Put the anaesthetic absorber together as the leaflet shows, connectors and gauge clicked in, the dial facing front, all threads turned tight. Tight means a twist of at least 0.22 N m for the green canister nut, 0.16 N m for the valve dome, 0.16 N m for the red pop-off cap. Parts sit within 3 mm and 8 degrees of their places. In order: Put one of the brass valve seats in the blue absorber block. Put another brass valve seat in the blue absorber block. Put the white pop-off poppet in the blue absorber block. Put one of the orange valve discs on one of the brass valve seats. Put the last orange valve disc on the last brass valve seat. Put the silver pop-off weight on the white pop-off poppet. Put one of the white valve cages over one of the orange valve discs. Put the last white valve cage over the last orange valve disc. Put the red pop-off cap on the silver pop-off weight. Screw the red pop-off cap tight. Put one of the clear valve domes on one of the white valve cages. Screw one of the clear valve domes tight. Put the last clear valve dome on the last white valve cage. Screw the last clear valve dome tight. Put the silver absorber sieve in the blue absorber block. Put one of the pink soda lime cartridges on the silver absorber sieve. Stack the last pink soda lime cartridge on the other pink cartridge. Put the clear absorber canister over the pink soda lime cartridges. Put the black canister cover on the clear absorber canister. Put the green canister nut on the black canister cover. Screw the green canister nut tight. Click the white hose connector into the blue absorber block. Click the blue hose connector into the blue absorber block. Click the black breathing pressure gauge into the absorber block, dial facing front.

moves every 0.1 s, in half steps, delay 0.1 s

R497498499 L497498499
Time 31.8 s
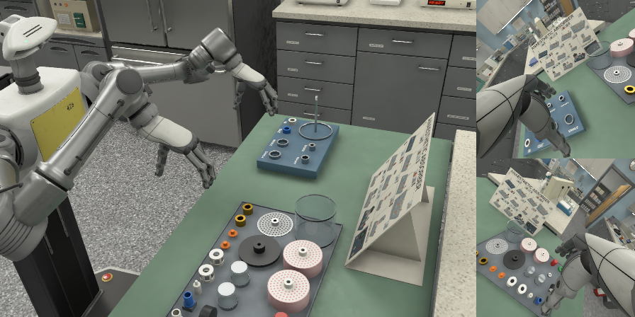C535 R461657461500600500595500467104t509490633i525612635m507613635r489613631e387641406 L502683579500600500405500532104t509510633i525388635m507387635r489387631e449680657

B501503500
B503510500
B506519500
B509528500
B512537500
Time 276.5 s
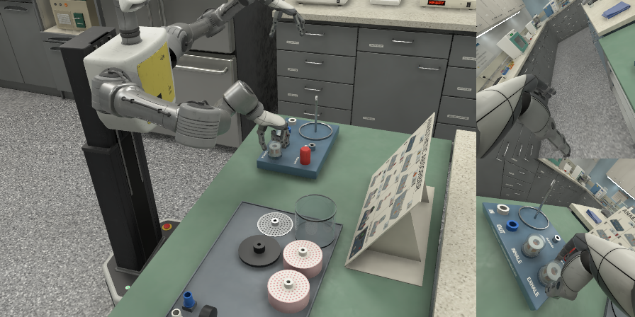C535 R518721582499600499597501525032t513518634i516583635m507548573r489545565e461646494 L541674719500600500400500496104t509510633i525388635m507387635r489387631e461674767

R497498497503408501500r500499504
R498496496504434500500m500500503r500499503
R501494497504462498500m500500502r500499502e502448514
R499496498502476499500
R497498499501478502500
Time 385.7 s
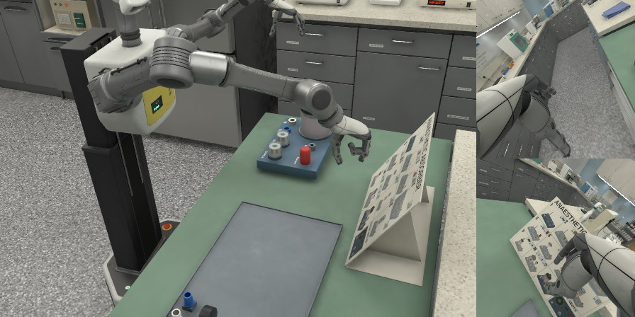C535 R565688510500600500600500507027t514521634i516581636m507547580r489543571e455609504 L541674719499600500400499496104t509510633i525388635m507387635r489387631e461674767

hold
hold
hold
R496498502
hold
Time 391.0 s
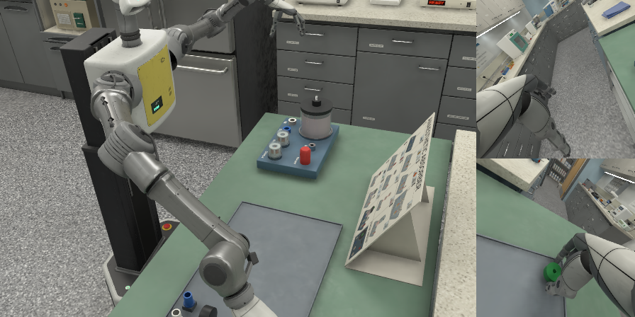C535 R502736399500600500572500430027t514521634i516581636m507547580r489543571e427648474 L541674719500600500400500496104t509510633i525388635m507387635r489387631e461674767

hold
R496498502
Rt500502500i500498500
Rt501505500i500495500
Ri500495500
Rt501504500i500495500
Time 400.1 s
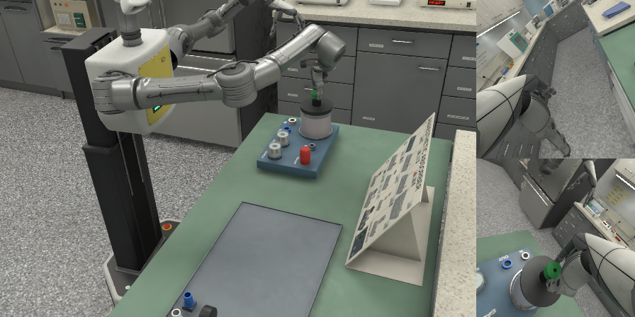C535 R558693618500600500494500600020t515526634i516576635m507549567r488547560e489645545 L541674719499600500400499496104t509510633i525388635m507387635r489387631e461674767

R495496498498546501500t499516496i502482496
R494496496498584501500t499516496i502483496
R492498497500592500500t499515496i502484496e472424451
R492498497502588499500t499515497e473404483
R495498498502584499500t498514497i502484496
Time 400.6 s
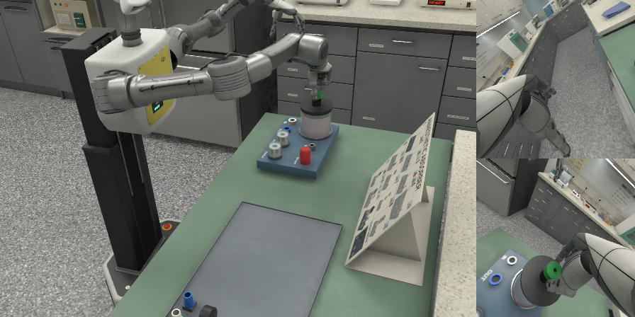C535 R558693618499600499557501582020t515526634i516576636m507549567r488547560e484630535 L541674719499600500400499496104t509510633i525388635m507387635r489387631e461674767

R493498499502582499500t498514497
R493498499500582500500t499514496e498476520
R493498499500592500500t498514496
R493500499499602498500t498513497
R493498499499606498500t498513497
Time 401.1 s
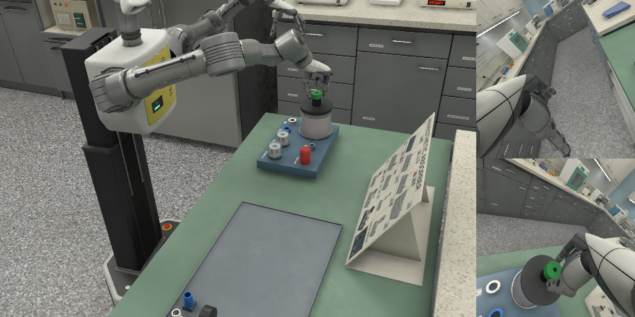C535 R558693618499600501599501512020t515527634i516576635m507549567r488547560e482619542 L541674719499600500400499496104t509510633i525388635m507387635r489387631e461674767

R496498500497608499500t498513497
R496500500498608501500t498513497i502484496e512496615
R495500498498608501500t498514497
R495500498496608502500t498514497
R496498500496606502500t498514497
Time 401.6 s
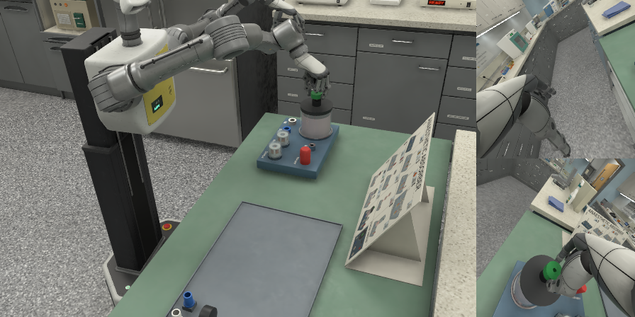C535 R558693618500600502562501422021t514525634i517575635m507549567r488547560e485620569 L541674719499600500400499496104t509510633i525388635m507387635r489387631e462674767

R494498501496572500500t498515497
R493500499497528499500t499515496i502486497
Rt498515496
Rt498515497
Rt499512497i501488497
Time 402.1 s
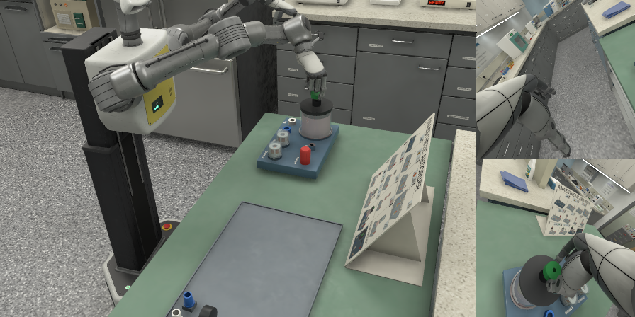C535 R557693618500600501535500406020t514525634i517575635m507549567r488547560e486624579 L541674719499600500400499496104t509510633i525388635m507387635r489387631e462674767

R497500499t499505499i500495499
R497500499500498500500t500499500i499500500
R497498499500496500500i500501500
R497498499500494500500t500499500
R497498499500462500500t500499500i501500500
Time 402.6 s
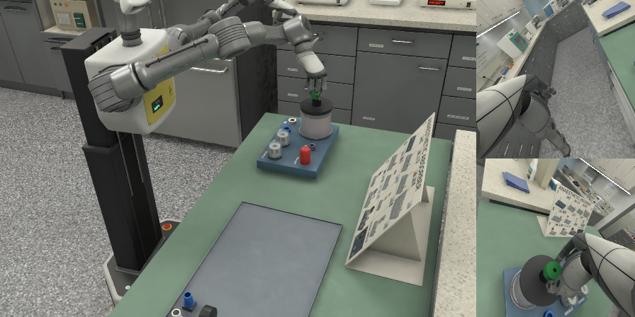C535 R558693618500600500537500407023t514524634i517577635m507549567r488547560e486624579 L541674719499600500400499496104t509510633i525388635m507387635r489387631e462674767

R497498499500422500500t500498500i501502500
R497498497502402499500t500498500
R496496495502398499500t500498500
R495496498502398499500m500499504r500499503e494500398
R496498500503398501500t500499500i499501500m500498507r500499506
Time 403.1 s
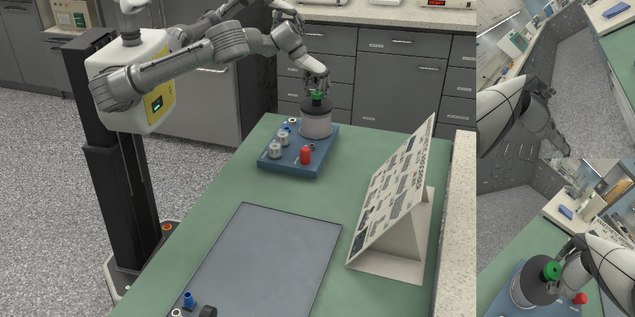C535 R557693618500600499595500468026t514522634i518579635m507548568r488546561e484620553 L541674719500600500400500496104t509510633i525388635m507387635r489387631e461674767

R497498499504396500500m500498508e491522408
R497498499504398500500m500500506r501499505
R497496497504402498500r501498503
R498496496504410498500
R501494497504414498500r500499501
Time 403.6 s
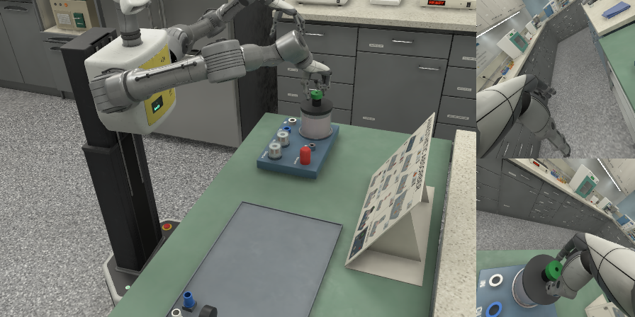C535 R557694618500600499582501557027t514521634i517581635m507547577r489544568e482626535 L541674719500600500400500496104t509510633i525388635m507387635r489387631e461674767

R500494500503414501500e518574492
R499496498503414501500e527602506
R497500497503408501500m499500502r500500501
R497500497501402502500r500500502
R498498501501404502500m500500502
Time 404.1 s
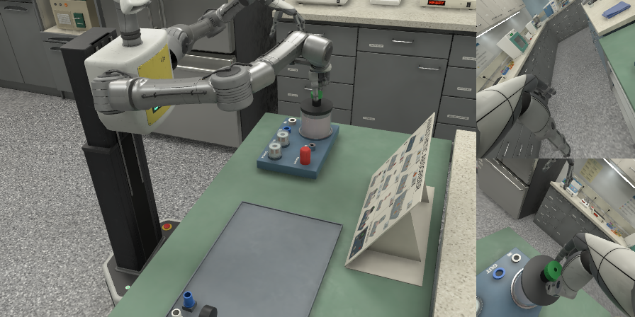C535 R558693617500600499511501599027t514521634i517581635m507547578r489544570e488646540 L541674719499600500400499496104t509510633i525388635m507387635r489387631e461674767

R496498502500410500500
R492498501500436500500m500500501r500500501
R491500499499472503500
Rm500500501
hold
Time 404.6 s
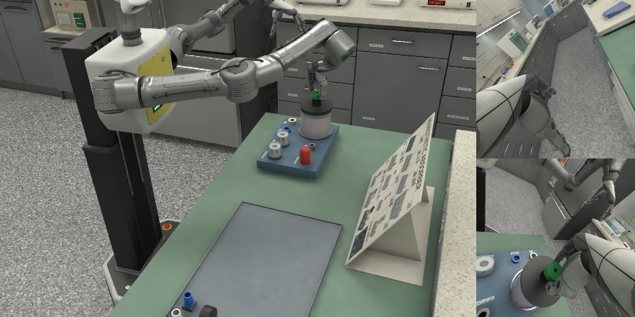C535 R558693618500600500465500594027t514521634i517580635m507547580r489544571e491648559 L541674719499600500400499496104t509510633i525388635m507387635r489387631e461674767

hold
hold
R494498502
R492498501
hold
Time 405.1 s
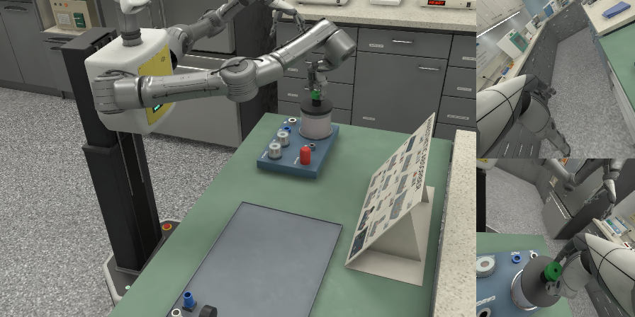C535 R558693618500600500465500594027t514521634i517580635m507547580r489544571e491648559 L541674719499600500400499496104t509510633i525388635m507387635r489387631e461674767

hold
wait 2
Rt500502500i499498500
Rt501504500i500495500
hold
Rt500500501i500495500
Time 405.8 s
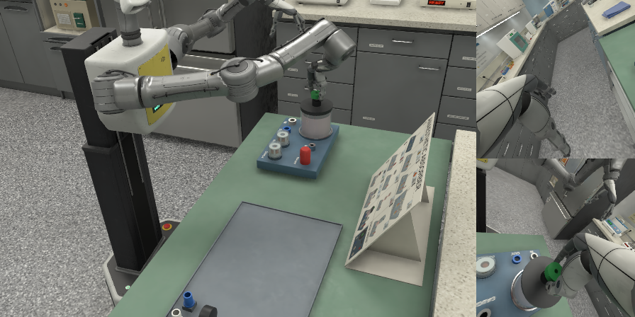C535 R557694618500600500465500594024t514523634i516578635m507547580r489544571e491648559 L541674719499600500400499496104t509510633i525388635m507387635r489387631e461674767

Rt500501500i500498500
Rt500507499i500493499m500500499r500500499
Rt501513497i501489497m500500496r500500497
Rt501510498i501490498
R497496499500508500500t501512498i501489498m500500497r500500497e498490501
R499496498499544498500t500511498m500500497r500500497e496484439
R497496497499578498500t501512498i501488498m500500497r500500497
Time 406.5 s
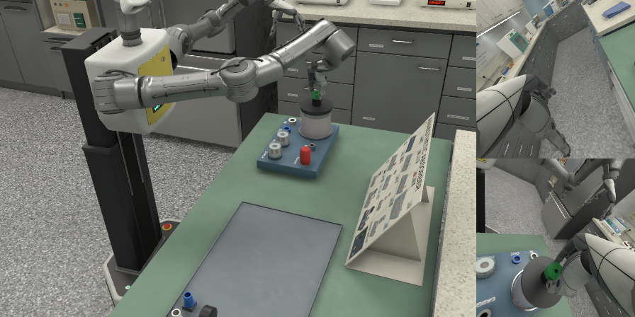C535 R558693618500600499471501596021t514524634i516575635m507547576r489544568e491646553 L541674719499600500400499496104t509510633i525388635m507387635r489387631e461674767

R494496496502596499500t501514497i502488497m500500497r500500497
R494498496502600499500t501515497i502486497m500500497r500501497e472442419
R493498499502594499500t501514497i502485496m500500497r500501497
R494498501504588498500t500513497m500500497r500501497
R494498501504584498500t500513497m500500497
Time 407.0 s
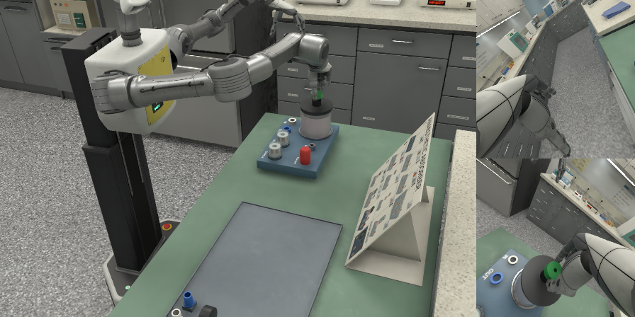C535 R558694618499600499556502583020t515526634i517576636m507547571r489545563e483630534 L541674719499600500400499496104t509510633i525388635m507387635r489387631e461674767

R493498499502582499500t501514497m500501497r500501498
R493498499500584500500t501514497
R494498501499592498500t500513497r500502499
R494498501497598499500t500512497
R496498500497602499500t500512497
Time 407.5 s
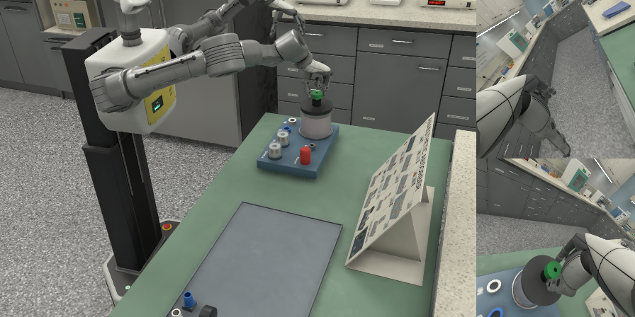C535 R558693618499600501599501515020t515527634i517576635m507548568r489546560e483620543 L541674719499600500400499496104t509510633i525388635m507387635r489387631e461674767

R496500502497606499500t500512497
R496500500497604499500t500513497e511500613
R496498500498604501500t500513497
R496498500496604502500t500513497
R496500500496600502500t500513497
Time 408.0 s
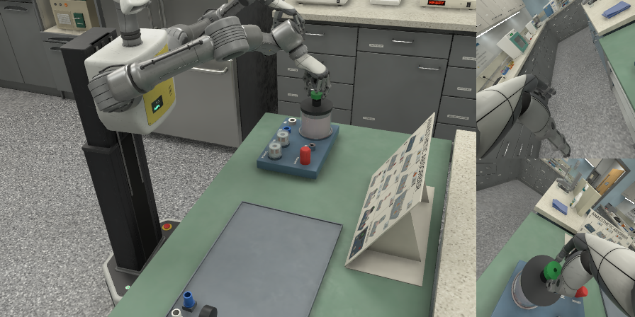C535 R558693618500600502567501426020t515526634i517575635m507548568r489547560e486621570 L541674719499600500400499496104t509510633i525388635m507387635r489387631e462674767

R494500501496564502500t500514497
R494498501498524501500t500514497
Rt500514497
Rt500512498i501488498
Rt500508499i500492499
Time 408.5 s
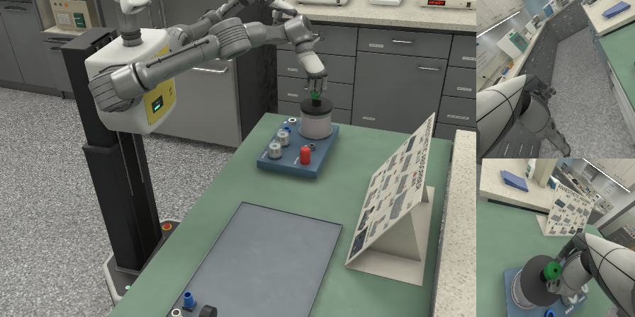C535 R558693618500600501534501406020t514526634i517575635m507548568r489547560e486625579 L541674719499600500400499496104t509510633i525388635m507387635r489387631e462674767

Rt500503499i500497499
R496500500500498500500t500499500i500499500
R495500498500496500500i501500500
R495498498500490500500t500499500
R497498499500458500500t500499500i500500499
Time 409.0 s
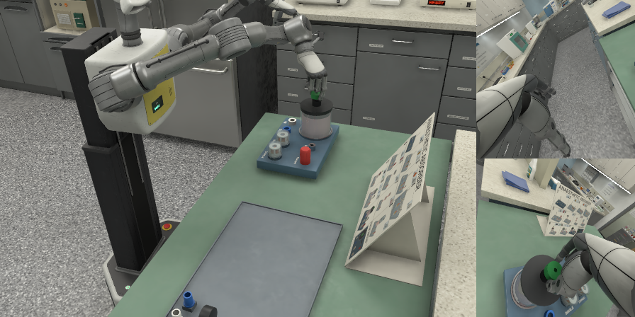C535 R558694618500600500537500407023t514524634i517577636m507548568r489547560e486625578 L541674719499600500400499496104t509510633i525388635m507387635r489387631e462674767

R497498499500420500500t500497500i500502500
R497498497502402499500
R495496498502398499500i500501500e495488396
R495496498502396499500m500499504r500499503
R497498499504396498500t500499500m500499506r500497506e492514399
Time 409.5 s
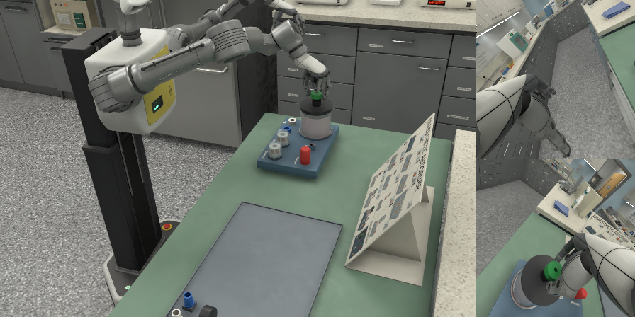C535 R557694618499600499592500460027t514522634i517580636m507548568r489547560e485620553 L541674719500600500400499496104t509510633i525388635m507387635r489387631e461674767

R497498499504396500500m500499506r500498505
R497496497503398501500m500500504r500499504e490524426
R498496494504404498500m500500503
R498496496504412498500
R501496497503416501500
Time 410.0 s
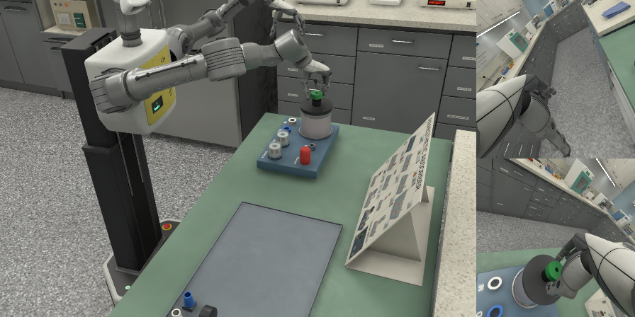C535 R557694618500600499586501552027t514521634i517580635m507547575r489545567e482626535 L541674719499600500400499496104t509510633i525388635m507387635r489387631e461674767

R500496500503414501500e520582491
R499498498503412501500e527608506
R499500494503408501500m500500502r500499502
R498500496501402502500i499501500m500500503r500499503
R496498502501406502500r500499503
